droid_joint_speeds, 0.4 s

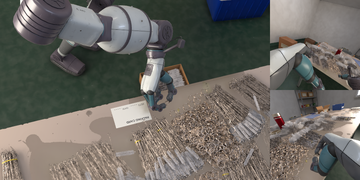R joints -28 128 35 120 -134 88 14, 721 -431 17, 63 -13 -77, -23 -97 -2, 6, tips 25 38 133, 27 74 135, 9 54 89. L joints 71 20 -14 127 52 -82 61, 693 5 243, 2 -81 -59, -99 5 -10, 119, tips 21 13 152, 30 -130 154, 6 -130 154. Torso joints 277. Camera 859 -1028 1206, -19 44 -88, 88 48 5

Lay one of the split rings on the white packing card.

[0.20, -0.30, -0.19, 0.19, -0.17, 0.02, -0.10, 0.96, 0.000, 0.000, 0.000, 0.000, 0.000, 0.000, 0.000, 0.000, 0.000, 0.00, 0.00, 0.00, 0.00, 0.00, 0.00, 0.00, 0.00, 0.000, 0.000, 0.000, 0.000, 0.000, 0.000, 0.000, 0.000, 0.000, -0.002]
